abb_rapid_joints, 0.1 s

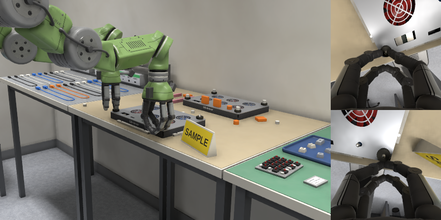R joints -10 -30 73 51 38 -119 126, 425 -144 35, -4 -4 -100, 24 -97 3, 0, tips 18 -7 142, 18 2 141, -18 3 146, -18 -5 146. L joints -9 -21 57 65 134 126 -151, 447 144 46, 0 2 -100, -43 -90 -2, 9, tips 20 11 144, 18 -14 145, -18 -5 145, -18 4 145. Torso joints 761. Base. Camera -274 -943 382, 65 71 -26, 74 -67 1
T_ROB_R: MoveAbsJ [-10.2,-30.3,73.2,50.6,38.4,-118.8,126.3], vmax, fine, tool0;
T_ROB_R: g_MoveTo 0.0;
T_ROB_R: Set_thumb [17.7,-7.4,141.7];
T_ROB_R: Set_index [18.4,2.0,140.7];
T_ROB_R: Set_middle [-18.4,3.4,146.0];
T_ROB_R: Set_ring [-18.4,-5.5,146.2];
T_ROB_L: MoveAbsJ [-9.1,-21.1,57.2,64.6,134.0,126.4,-151.0], vmax, fine, tool0;
T_ROB_L: g_MoveTo 9.5;
T_ROB_L: Set_thumb [19.6,11.2,143.8];
T_ROB_L: Set_index [18.4,-14.3,145.0];
T_ROB_L: Set_middle [-18.4,-5.1,145.1];
T_ROB_L: Set_ring [-18.4,3.8,145.2];
Set_torso [761.4];
Set_base [0.0,0.0,0.0];

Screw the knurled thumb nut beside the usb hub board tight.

T_ROB_R: MoveAbsJ [-10.2,-30.0,73.1,50.4,38.4,-118.8,126.2], vmax, fine, tool0;
T_ROB_R: Set_thumb [18.7,10.6,128.7];
T_ROB_R: Set_index [18.4,-26.0,118.7];
T_ROB_R: Set_middle [-18.4,-36.6,110.0];
T_ROB_R: Set_ring [-18.4,36.5,110.2];
T_ROB_L: MoveAbsJ [-9.1,-20.4,56.6,63.8,134.2,125.8,-151.3], vmax, fine, tool0;
T_ROB_L: g_MoveTo 0.0;
T_ROB_L: Set_thumb [17.8,-15.4,127.7];
T_ROB_L: Set_index [18.4,26.5,116.7];
T_ROB_L: Set_middle [-18.4,32.9,112.1];
T_ROB_L: Set_ring [-18.4,-34.2,111.2];
Set_base [0.2,0.0,0.0];
